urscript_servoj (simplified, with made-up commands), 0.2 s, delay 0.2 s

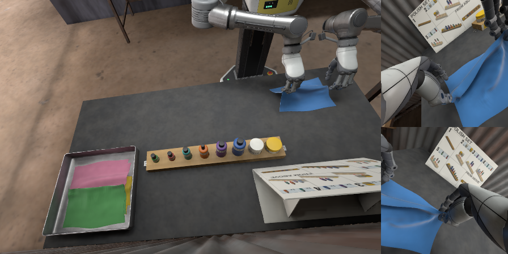R joints 90 53 -77 101 -117 73 -107, 650 -98 98, 2 0 -100, 100 0 2, 0, tips 17 42 134, 25 56 135, 6 59 136, -11 51 132. L joints 63 44 -58 122 41 -96 80, 634 91 76, 2 0 -100, -100 0 -2, 39, tips 14 -23 134, 25 -78 135, 7 -79 136, -11 -79 132. Torso joints 631. Base. Camera 1161 -485 759, -50 -7 -86, 8 99 -12
right: servoj([1.5657, 0.9289, -1.3439, 1.7701, -2.0466, 1.2739, -1.8664])
right: rq_move(255)
right: set_thumb([0.017, 0.042, 0.134])
right: set_index([0.025, 0.056, 0.135])
right: set_middle([0.006, 0.059, 0.136])
right: set_ring([-0.011, 0.051, 0.132])
left: servoj([1.1030, 0.7679, -1.0186, 2.1323, 0.7097, -1.6681, 1.4014])
left: rq_move(159)
left: set_thumb([0.014, -0.023, 0.134])
left: set_index([0.025, -0.078, 0.135])
left: set_middle([0.007, -0.079, 0.136])
left: set_ring([-0.011, -0.079, 0.132])
set_torso([0.631])
set_base([0.000, 0.000, 0.0000])

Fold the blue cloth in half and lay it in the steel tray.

right: servoj([1.5925, 0.9275, -1.3296, 1.7537, -2.0140, 1.2922, -1.8879])
right: set_thumb([0.019, 0.058, 0.128])
right: set_index([0.023, 0.048, 0.132])
right: set_middle([0.006, 0.053, 0.133])
left: servoj([1.1143, 0.7636, -1.0117, 2.1285, 0.7211, -1.6764, 1.3997])
left: rq_move(158)
left: set_middle([0.007, -0.079, 0.135])
set_base([0.000, 0.000, 0.0001])
